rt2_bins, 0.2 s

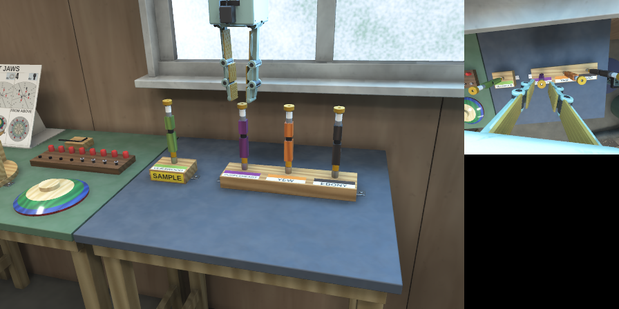R 820 -218 255, 0 0 -100, -97 25 0, 40. Base. Camera 562 721 515, 27 -87 -41, -96 -28 -5

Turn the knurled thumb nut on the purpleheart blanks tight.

0 128 147 149 128 128 128 168 128 128 128
